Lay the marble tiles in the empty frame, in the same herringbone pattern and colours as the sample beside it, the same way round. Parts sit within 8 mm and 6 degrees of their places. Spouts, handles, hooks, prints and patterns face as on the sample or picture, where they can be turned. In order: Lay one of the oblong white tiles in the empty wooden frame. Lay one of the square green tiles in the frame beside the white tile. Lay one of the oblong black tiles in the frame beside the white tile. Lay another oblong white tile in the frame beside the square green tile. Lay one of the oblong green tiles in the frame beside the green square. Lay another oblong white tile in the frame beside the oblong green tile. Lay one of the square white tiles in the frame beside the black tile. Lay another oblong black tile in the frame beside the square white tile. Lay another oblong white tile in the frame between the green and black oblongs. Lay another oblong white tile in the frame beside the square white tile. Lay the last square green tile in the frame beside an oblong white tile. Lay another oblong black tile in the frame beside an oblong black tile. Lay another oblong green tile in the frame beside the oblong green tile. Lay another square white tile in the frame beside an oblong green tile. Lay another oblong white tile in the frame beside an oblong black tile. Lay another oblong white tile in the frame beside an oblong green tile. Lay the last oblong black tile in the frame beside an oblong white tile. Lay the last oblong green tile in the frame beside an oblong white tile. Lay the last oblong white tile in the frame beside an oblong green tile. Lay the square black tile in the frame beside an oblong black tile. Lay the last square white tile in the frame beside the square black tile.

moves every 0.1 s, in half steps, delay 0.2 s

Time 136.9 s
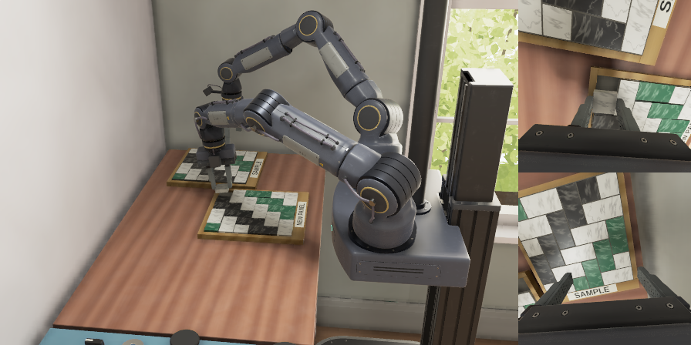C526 R473692705500600500529500596110e539596682 L469706641512599498599488490038e504625579

hold
hold
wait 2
L502496497
hold
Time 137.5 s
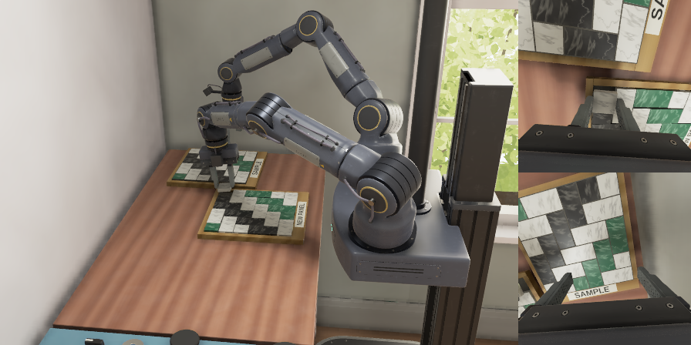C526 R473692705500600500529500596110e539596682 L469707642512599499599488488038e504626580

hold
hold
L502506497501500503500
L502514497
L502520497501500503500
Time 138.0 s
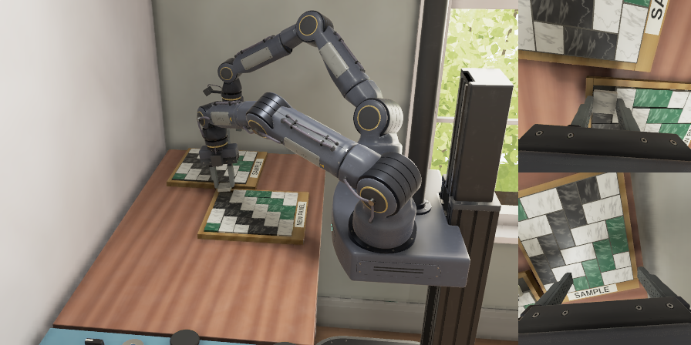C526 R473692705500600500529500596110e539596682 L469707642511599499599489488038e504626580

L504520498
L503516499
L501510498502502501510
L501504498502502501508
